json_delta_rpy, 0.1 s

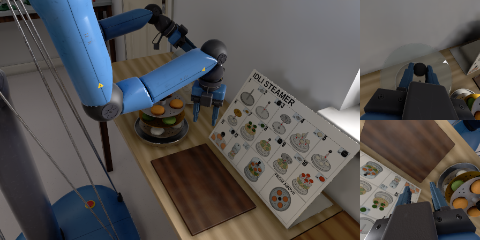R 451 -192 171, 0 -1 -100, -74 67 0, 48. L 617 172 206, 66 -38 -65, -50 -86 0, 31. Base. Camera 16 -785 744, 39 68 -63, 88 -47 5

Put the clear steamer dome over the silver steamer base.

{"left": {"position": {"x": -4.2, "y": -3.7, "z": 18.5}, "rotation": {"roll": 0.0, "pitch": -0.2, "yaw": -1.5}, "grip": 0.21}}
